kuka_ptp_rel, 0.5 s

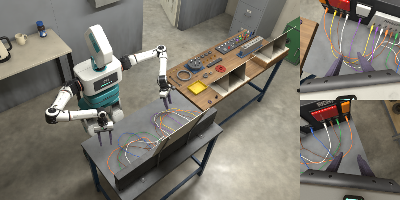R joints 107 48 -108 120 -100 82 -80, 458 -223 154, 28 -13 -95, -46 -89 -1, 60. L joints 121 72 -123 118 -100 76 -107, 457 376 154, 28 11 -95, 46 -89 3, 60. Torso joints 383. Base. Camera 1389 -667 1716, -50 45 -74, 63 78 4

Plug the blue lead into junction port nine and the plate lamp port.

R: PTP_REL {A1 1.95, A2 7.22, A3 -0.21, A4 7.54, A5 0.03, A6 2.03, A7 0.82}
L: PTP_REL {A1 2.29, A2 11.10, A3 1.32, A4 1.59, A5 -1.46, A6 4.99, A7 -8.55}
